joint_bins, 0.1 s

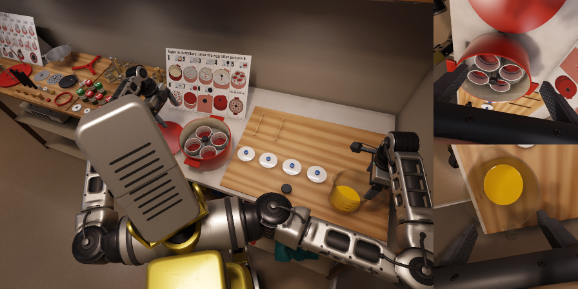R joints 85 128 -76 111 -83 99 -76, 153 -566 190, 0 0 -100, 87 -50 0, 90. L joints 99 5 -102 28 126 -93 -91, 585 63 199, -16 -34 -93, 91 -42 0, 110. Torso joints 379. Base. Camera -163 -129 964, 59 2 -81, -12 -99 -12

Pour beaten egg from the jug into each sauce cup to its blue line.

128 130 122 119 125 123 117 117 128 128 128 127 128 128 128 255 128 128 128 128
